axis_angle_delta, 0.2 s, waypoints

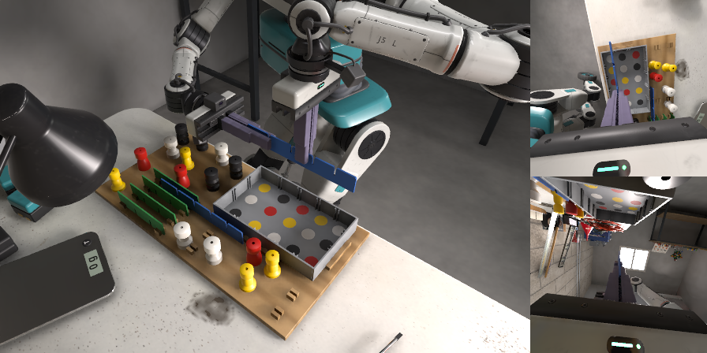R 328 284 180, -36 93 0, -93 -36 0, 3. L 297 365 192, -1 1 -100, 94 35 0, 2. Base. Camera 637 828 669, -36 -64 -68, -87 49 -1

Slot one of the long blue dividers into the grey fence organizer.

right position: 0.0 0.1 0.0; rotation: -0.23 0.93 -0.28 0.2; gripper: 2.4
left position: -0.1 -0.1 0.0; rotation: -0.35 0.54 -0.76 0.4; gripper: 0.0
base: 0.0 0.0 0.0
